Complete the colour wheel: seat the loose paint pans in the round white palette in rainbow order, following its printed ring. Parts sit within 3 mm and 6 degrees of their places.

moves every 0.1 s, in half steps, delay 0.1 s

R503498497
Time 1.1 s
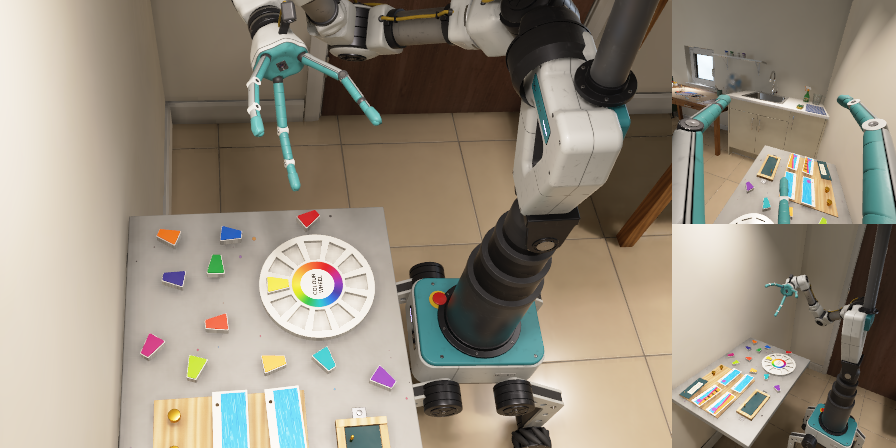C557 R507706413531507405410536473175t500404700i583548700m417548700e531763530

R503494497
R505484498e504484506
R505470498e507466509
R505456498e511448511
R505444498501500503500e510438508
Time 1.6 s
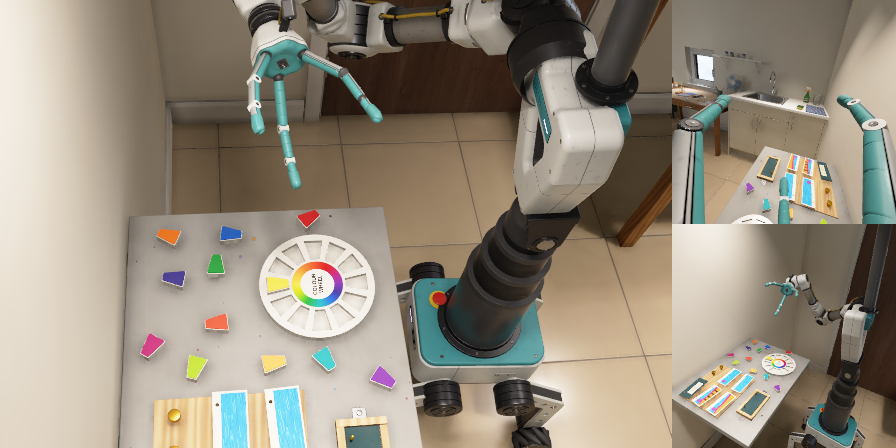C557 R508704413531507405411536473175t500404700i583548700m417548700e531761530

R503434497e507430505
R502434496e507430503
R503436497500500500500e509432504
R503440499e512438503
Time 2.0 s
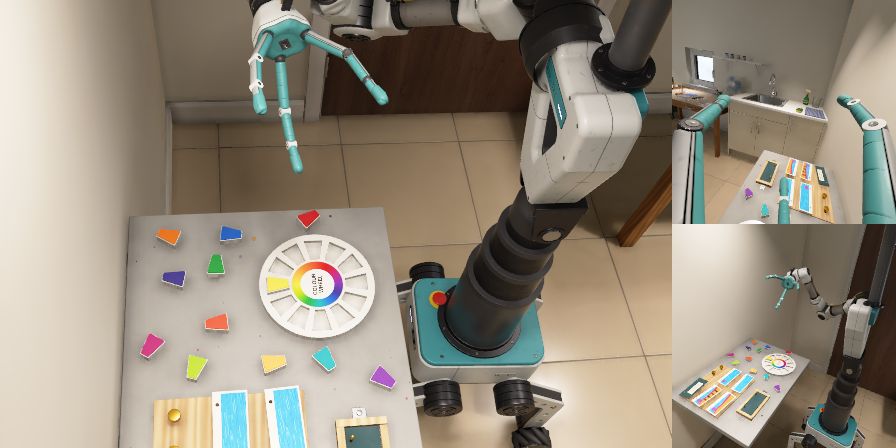C557 R508694413531507405410535473175t500404700i583548700m417548700e532750531

R501442498e512440503
R501444498e510440502
R502448496e510442502
R502448496e510442502
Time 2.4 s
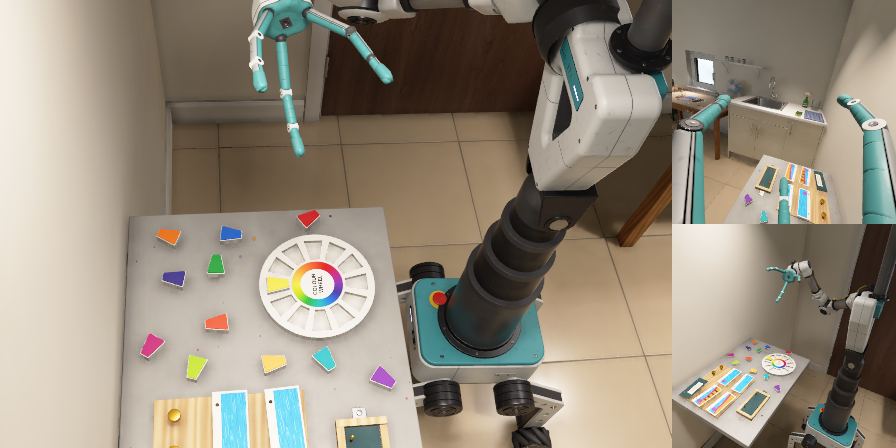C557 R508684413531507405410535473175t500404700i583548700m417548700e534739531

R501444498e508440501
R501442498e506440500
R502444496e506442502
R502448496e506446502
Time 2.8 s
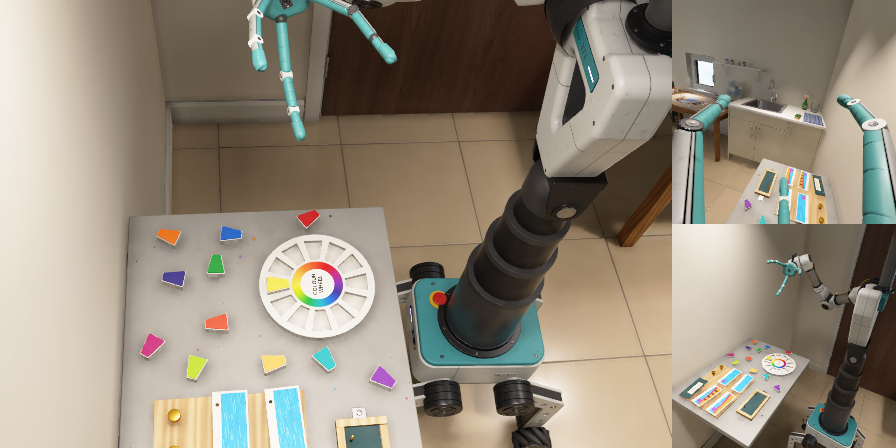C557 R508674413531507405410535473175t500404700i583548700m417548700e535727531

R502448496e506448502
R501450498e506448502
R503448499e506448502
R503450497e506448502
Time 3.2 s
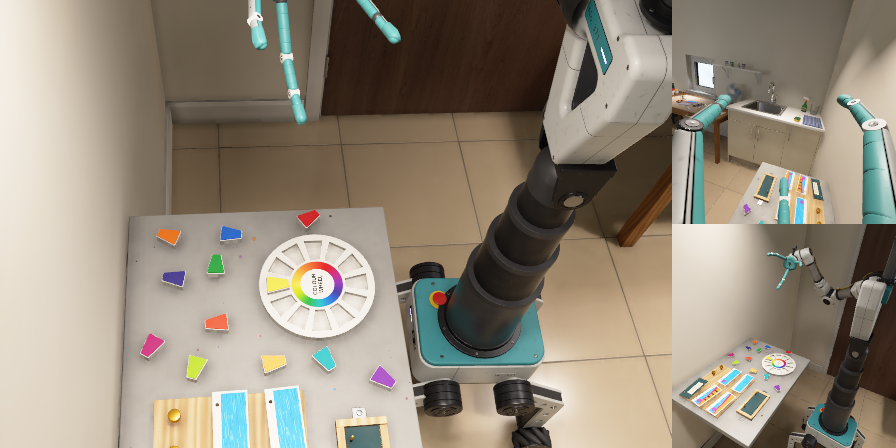C557 R507667413531507405410535473175t500404700i583548700m417548700e535720531

R503456497e507452503
R502466496501500498500e509460504
hold
hold
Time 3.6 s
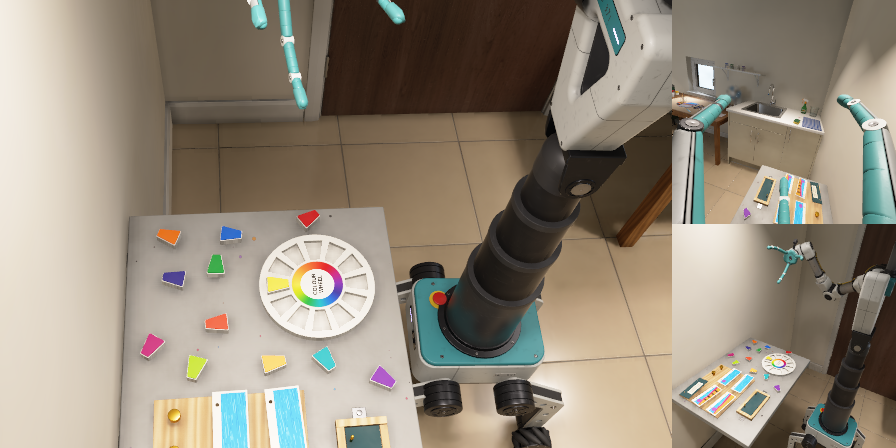C557 R507659413531507405410535473175t500404700i583548700m417548700e536712531

hold
hold
hold
hold
B500506500
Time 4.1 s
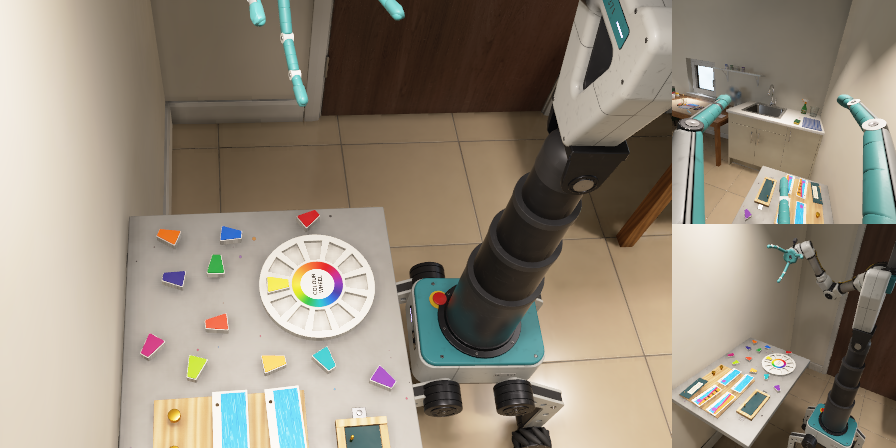C557 R507659413531507405411536473175t500404700i583548700m417548700e537710531

B500517500
B500530499
B500542499
B500552499
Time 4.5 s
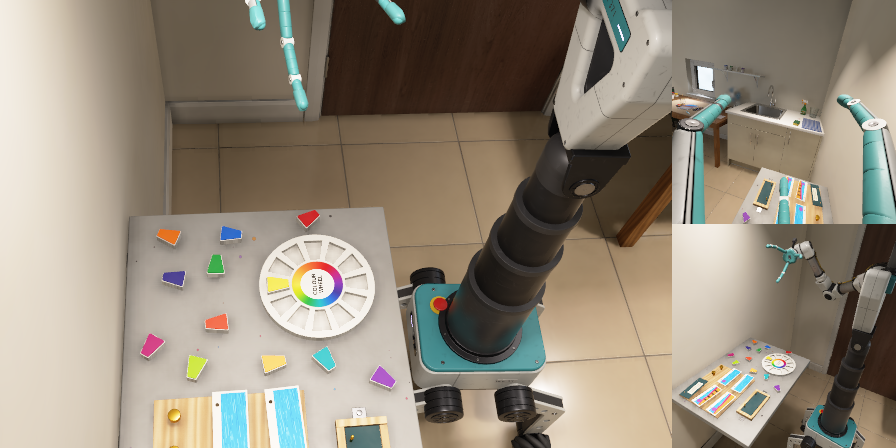C557 R507658409531506405411536473175t500404700i583548700m417548700e537710524

B500559499
B500563499
B500563499
B500562499
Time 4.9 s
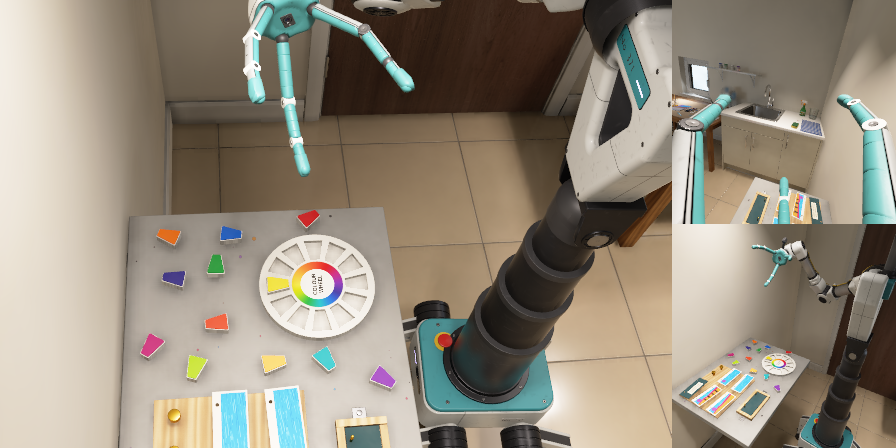C557 R509658381531507405410536474175t500404700i583548700m417548700e537710499

B500558499
B500551499
B500542499
B500532499
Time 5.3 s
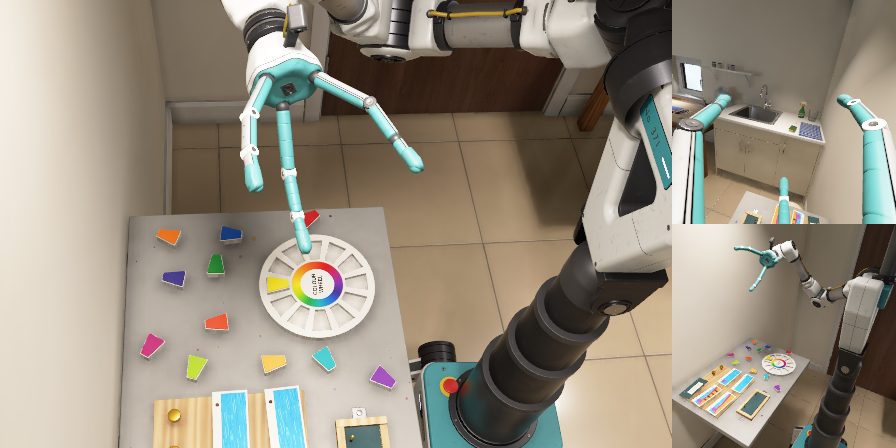C557 R510659356530507405410536474175t500404700i583548700m417548700e540710476

B500520500
hold
hold
B500500500
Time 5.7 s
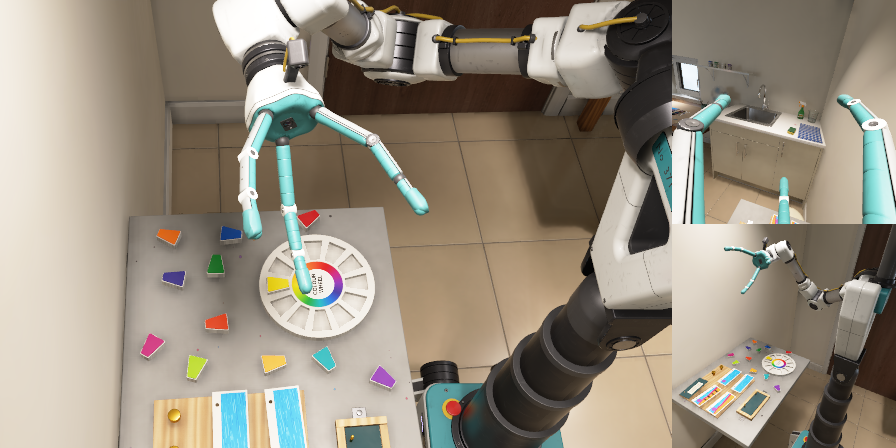C557 R510659346530507405410536474175t500404700i583548700m417548700e541710467

Rt500506500i495497500m505497500
R503502493503500503500t500512500i490494500m510494500
R504514491509502510500t500512500i490494500m510494500
R502530494515504517500t500511500i491495500m509495500
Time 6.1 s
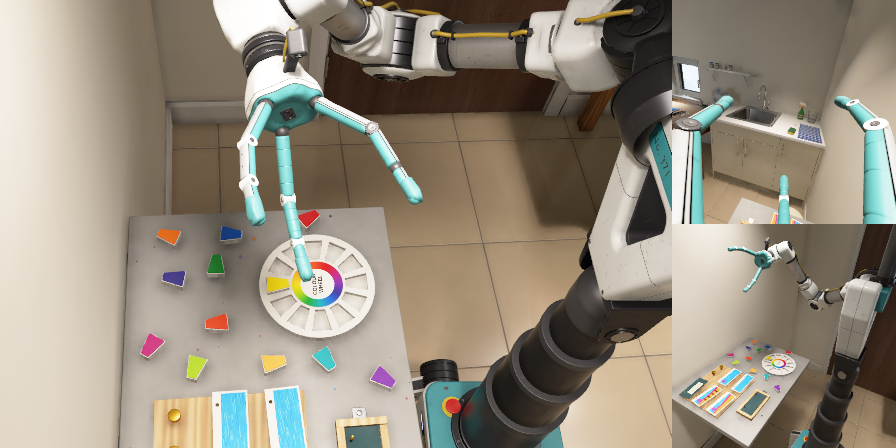C557 R510659349530507405410536474165t500411700i577544700m423544700e540710467

R500554504523506529500t500511500i490495500m510495500
R498580514532508539500t500511500i491495500m509495500
R498606521540508549500t500511500i491495500m509495500
R497626523546506556500t500511500i491494500m509494500
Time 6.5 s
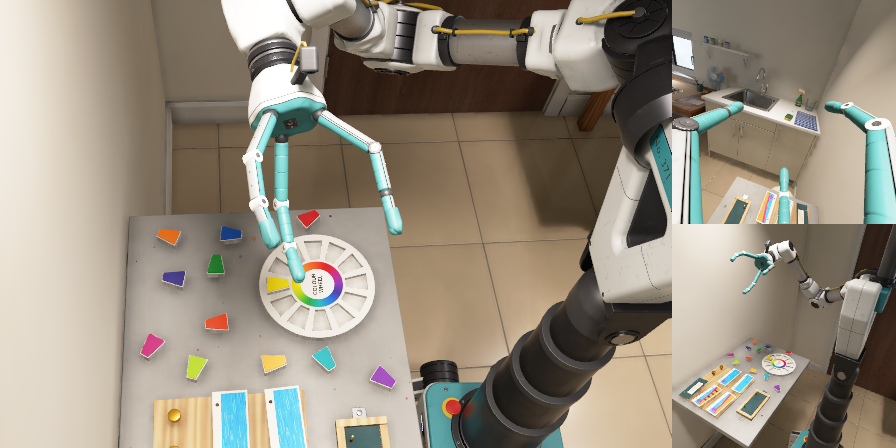C557 R509668349525521406405525480135t500426700i564537700m436537700e541708470

R497640523549504559500t500511500i491494500m509494500
R495648522549502559500t500511500i490494500m510494500
R495654522547498554500t500511500i490495500m510495500
R496656524544496551500t500511500i490495500m510495500
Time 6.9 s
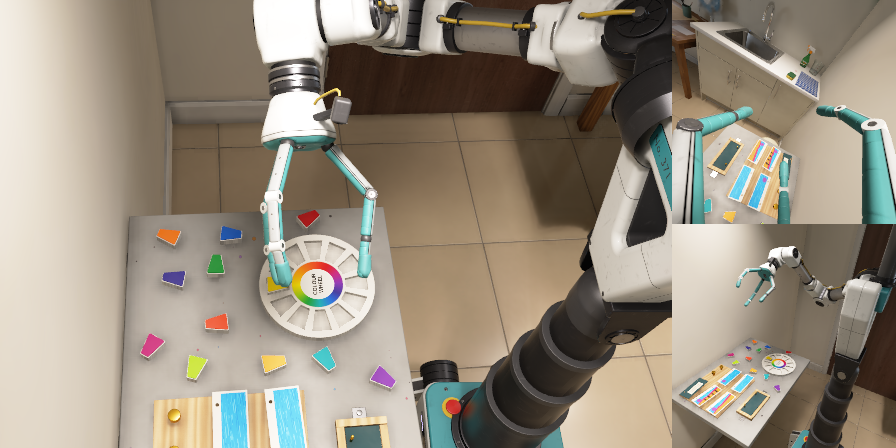C557 R507692354511552415401498486108t500441700i553530700m447530700e544706477

R495658524540492545500t500512500i490494500m510494500
R495658524536488539500t500512500i490494500m510494500
R493658523532486533500t500512500i490494500m510494500
R492658525526482526500t500505500i490494500m510494500
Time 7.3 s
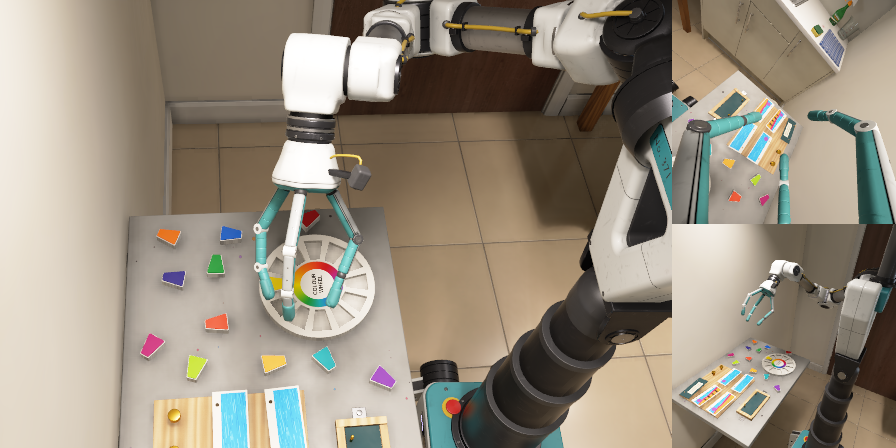C557 R505720359497571430405475479077t500457700i540523700m460523700e550710480

R489654526522480520500t500505500i495497500m505497500
R489654526518478514500
R489652528511476509500t500509498i493496498m507496498
R489654528507474505500t500501500i499499500m501499500
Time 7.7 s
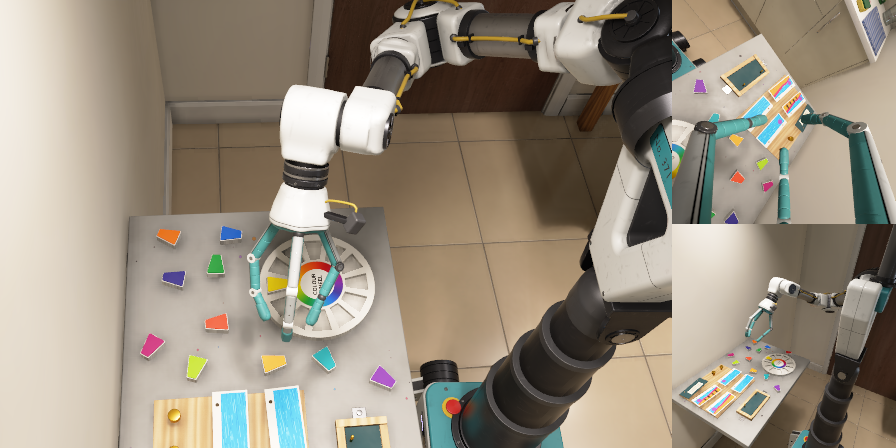C557 R503747364495579439412467465059t500465700i531518700m469518700e555716481

R486652529502472501500t500498500
R487650527499472497500
R486640524498474495500
R488622523496476494500
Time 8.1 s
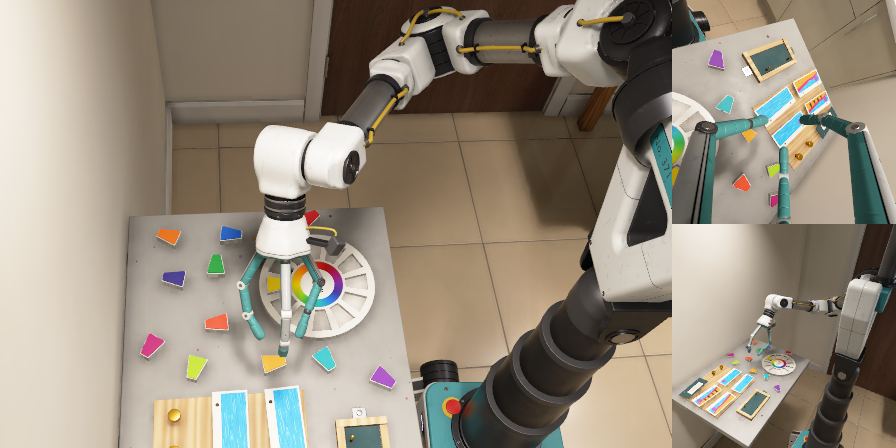C557 R501773370504580441419467451056t500466699i530517700m470517700e560721480

R491596518495482496500
R495572513497486497500
R498546506
R499526502500494500500
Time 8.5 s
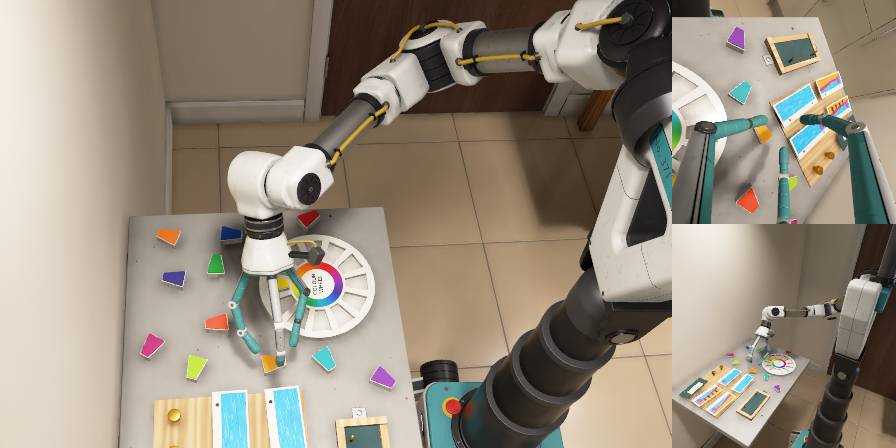C557 R499791373514578439425469442057t500465699i530517700m470517700e559724476

R500510500500498500500
hold
hold
hold
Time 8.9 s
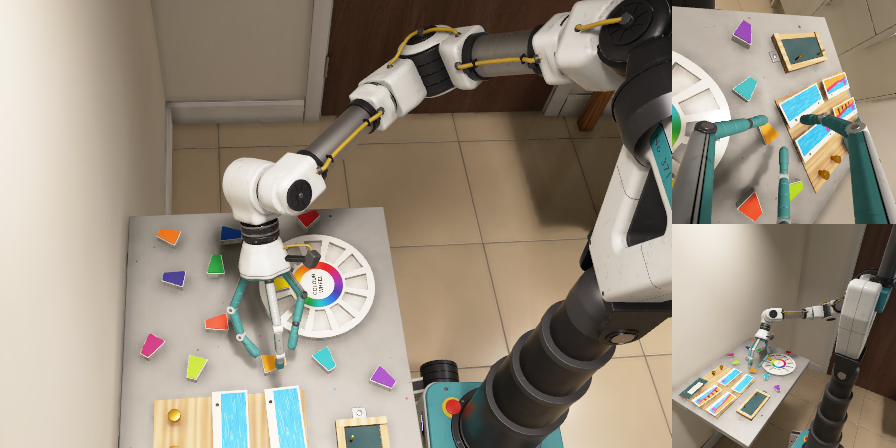C557 R499795373515578440426469441057t500465699i530517700m470517700e559725475

R503498499
hold
R505496498
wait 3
R502508496
R500520494
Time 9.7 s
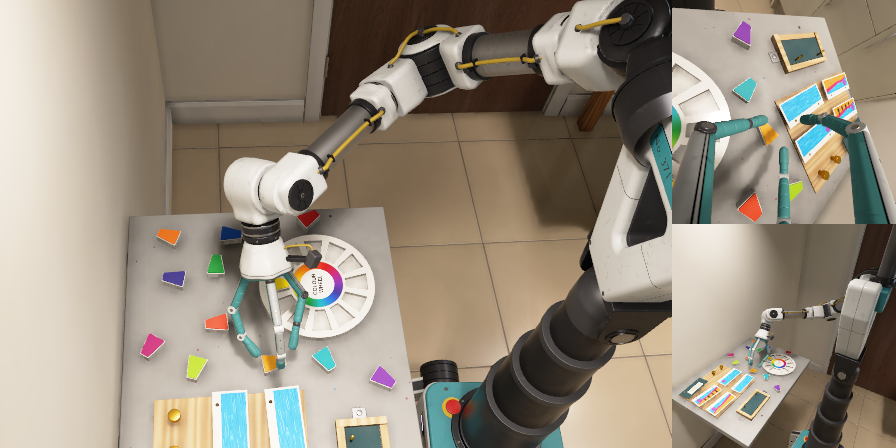C557 R500795373515578440426469441057t500465699i530517700m470517700e559725475

R502530490
R500532489
R501522492
hold
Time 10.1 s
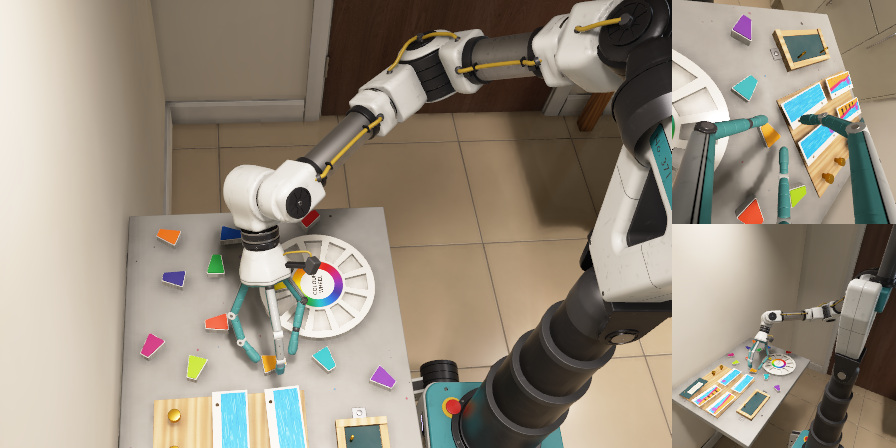C557 R500799372516578439426469441057t500465699i530517700m470517700e559726473

hold
hold
hold
R503512499502502501500
R503526499
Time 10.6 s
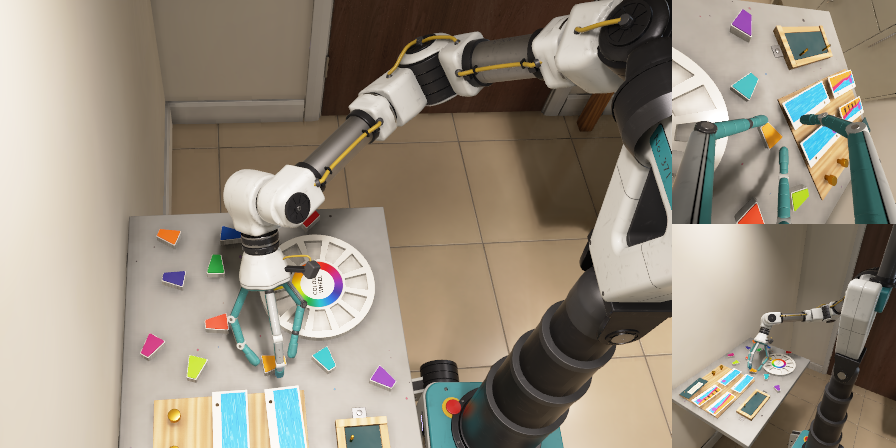C557 R499800372515578440426469441057t500465699i530517700m470517700e559727472

R503528499
R503520497
hold
hold
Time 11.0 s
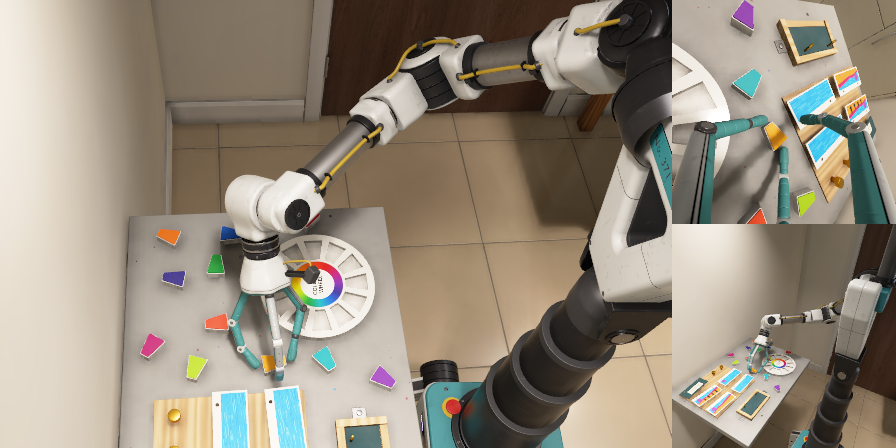C557 R499804372515579440425469441057t500465699i530517700m470517700e560728471

hold
Rt500502500i497499500m503499500
Rt500505500i495497500m505497500
hold
Rt500505500i495497500m505497500
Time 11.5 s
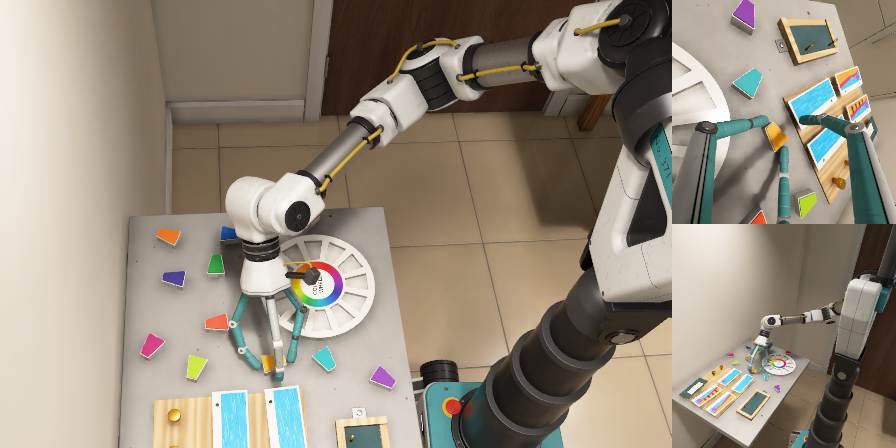C557 R500805372515579440425469441051t500468699i528516700m472516700e560729471

Rt500505500i496498500m504498500
Rt500501500i498499499m503498499
R501494498t500503499i496498498m506496498
R501470498
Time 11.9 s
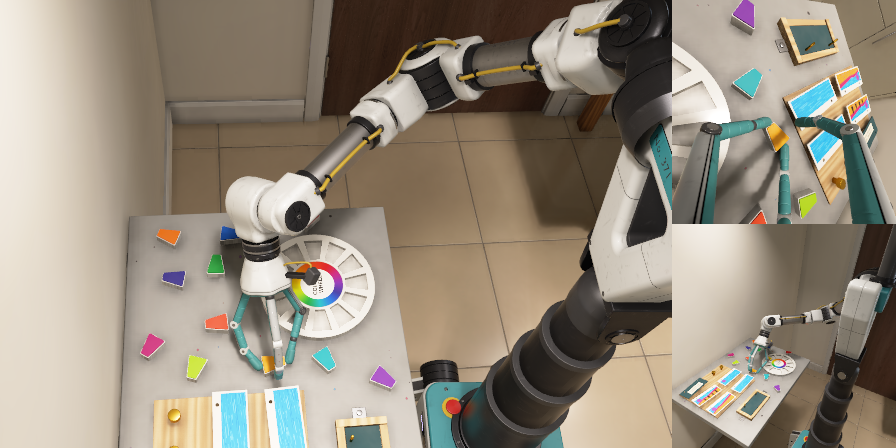C557 R500805372515579440425469441043t500471700i522513700m475515700e560729471

R501448498t500506499i496498500m505495499
R503450499
hold
hold
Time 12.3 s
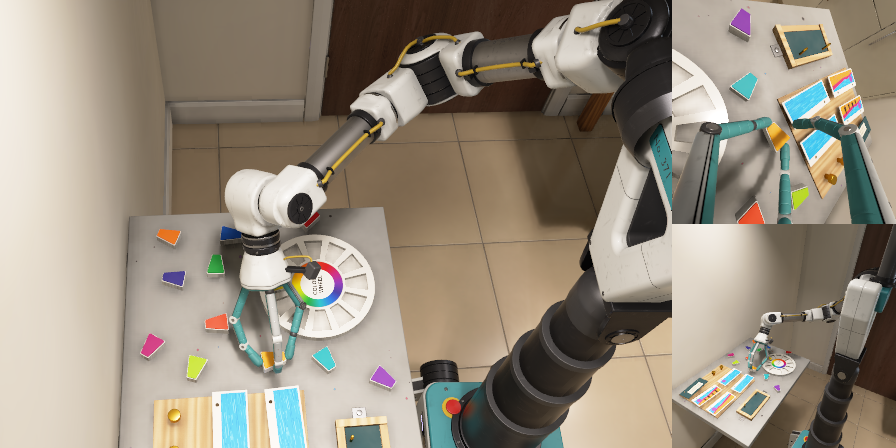C557 R499799372514579440425469441039t500472699i518511699m477515700e559727473

Rt500504499m505493498
hold
hold
R503482514505508504500
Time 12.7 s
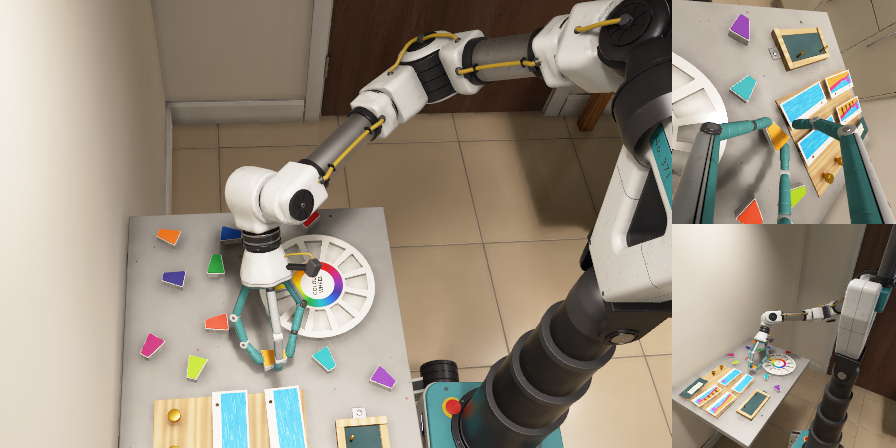C557 R500798372515579440425469441038t500472699i518510699m477515700e559727473

R504466536510518508500
R508460575517538516500
R513464609520554519500
R514476633514564519500
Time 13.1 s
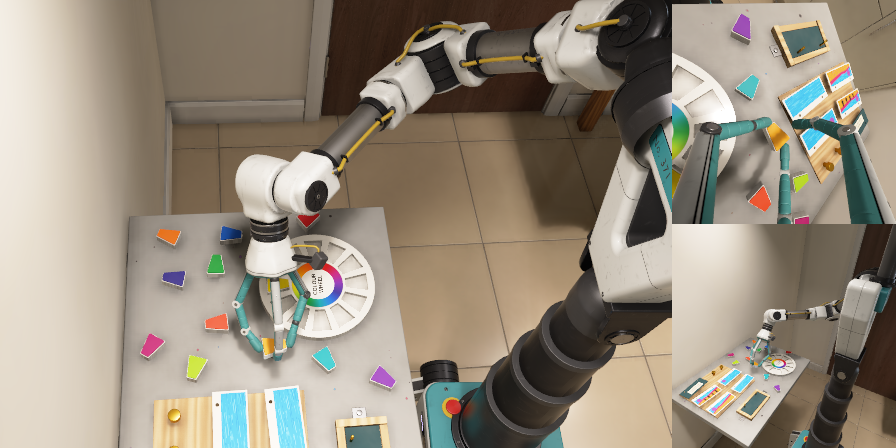C557 R499795378506582443421469447038t500472699i518510699m477515700e564725480

R514490644502566512500
R511506647487564499500
R508520644479558489500m504493498
R503534618477544486500
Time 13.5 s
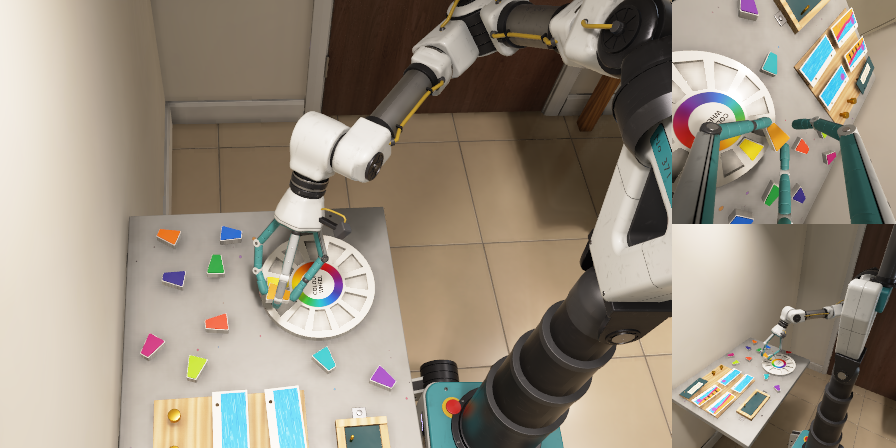C557 R500793401480584449409465477038t500472699i518510699m477515700e583719497

R502542585481530488500
R501532546488516493500
hold
hold
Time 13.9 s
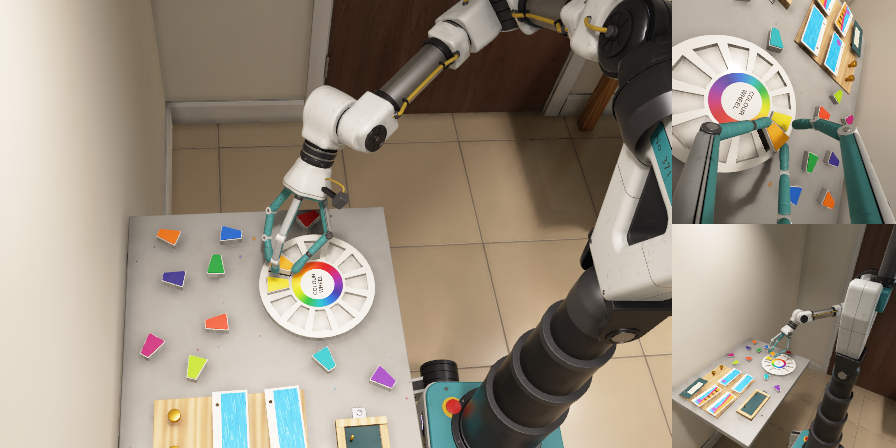C557 R500799418475579444405470501038t500472699i518510699m476514699e592713505

hold
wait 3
R502498494
hold
hold
